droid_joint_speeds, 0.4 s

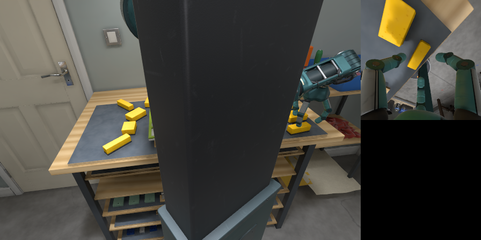R joints 108 48 54 40 -97 101, -21 -542 962, 0 0 -100, -93 37 0, 73, tips 0 -45 153, 39 22 152, -39 22 152. Torso joints 738. Base. Camera -284 192 1404, 70 -45 -55, -57 -82 -5

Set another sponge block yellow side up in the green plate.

[0.00, 0.00, -0.17, -0.01, 0.14, -0.11, 0.56, 0.000, 0.016, -0.003, -0.011, -0.007, 0.000, 0.012, -0.007, 0.000, 0.000, 0.000, 0.000, 0.000]
